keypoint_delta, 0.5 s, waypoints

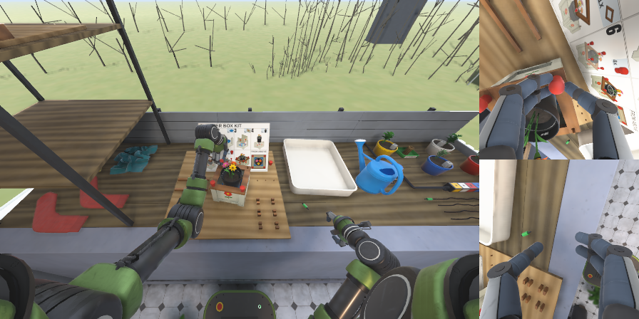R 388 673 257, 18 91 37, 29 31 -90, 49, tips 0 -34 145, 12 33 146, -12 33 146. L -97 624 602, 0 100 0, 55 0 83, 16, tips 0 16 145, 12 -18 147, -12 -18 147. Base. Head 0 46. Camera 798, 0 72 70, 100 0 0

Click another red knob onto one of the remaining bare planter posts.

R500500500499499504502502496t500500500i500500500m500500500 L500468500508500513491500487t500509500i500493499m500494499 B500500500
